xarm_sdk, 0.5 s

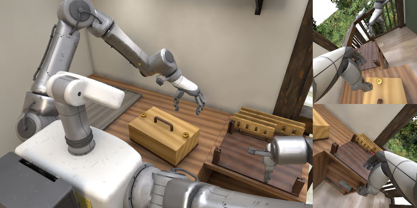R 446 -442 176, 0 0 -100, 100 9 0, 70, tips 12 8 134, 25 94 136, 6 94 135, -11 94 131. L 528 -98 267, 0 0 -100, -32 95 0, 70, tips 12 -8 134, 25 -94 135, 7 -94 135, -11 -95 132. Base. Camera -244 -403 866, 71 42 -57, 50 -87 -2
right.set_servo_cartesian([446.5, -442.3, 176.0, 179.9, 0.0, 95.4])
right.set_gripper_position(571)
right.move_thumb(11.6, 7.9, 133.9)
right.move_index(24.7, 94.1, 135.7)
right.move_middle(6.4, 93.5, 135.3)
right.move_ring(-11.3, 94.2, 131.3)
left.set_servo_cartesian([528.3, -97.9, 267.0, 179.9, -0.3, -161.4])
left.set_gripper_position(572)
left.move_thumb(11.5, -7.6, 134.3)
left.move_index(25.2, -93.7, 135.4)
left.move_middle(6.5, -93.6, 135.4)
left.move_ring(-11.3, -94.6, 131.7)
base.move(0.0, 0.0, 0.0)

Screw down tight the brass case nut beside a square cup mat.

finish()
